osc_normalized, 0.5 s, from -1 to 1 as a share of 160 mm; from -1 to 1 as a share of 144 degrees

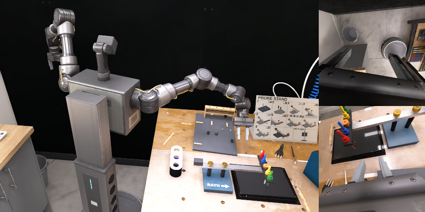R 312 -761 151, -65 -22 -73, -33 94 1, 37. L 308 576 344, 0 0 -100, 0 -100 0, 110. Base. Camera -1000 -755 1083, 79 32 -51, 39 -92 2

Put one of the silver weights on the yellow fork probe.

[0.423, 0.639, -0.195, 0.024, -0.068, 0.010, 0.32, 0.000, 0.000, 0.000, 0.000, 0.000, 0.000, -1.00, 0.000, 0.000, 0.000]
